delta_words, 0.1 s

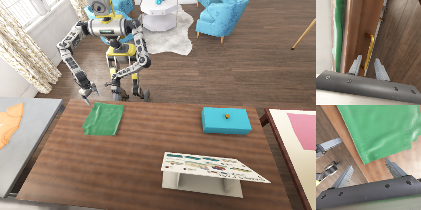R -529 802 636, -3 99 -10, -30 -10 -95, 93. L -415 944 716, -7 57 -82, 4 82 57, 38. Base. Camera 1674, -5 82 57, 100 6 0

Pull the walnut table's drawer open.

R right 0 L left 2 down 15 near 20 tipaway 0 close 5 B500500500
